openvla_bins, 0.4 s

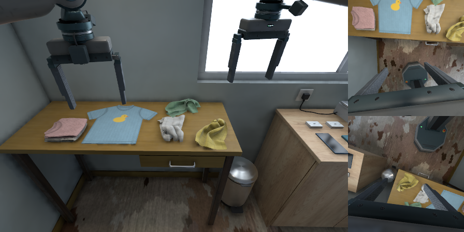R 250 -130 558, 0 81 59, -98 11 -16, 128. L -216 -42 485, 0 81 58, 98 -11 16, 128. Base. Head -11 36. Camera 1438, 0 -81 -59

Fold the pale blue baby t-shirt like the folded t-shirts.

128 128 128 128 128 128 255 128 128 128 128 128 128 255 197 156 117 128 128
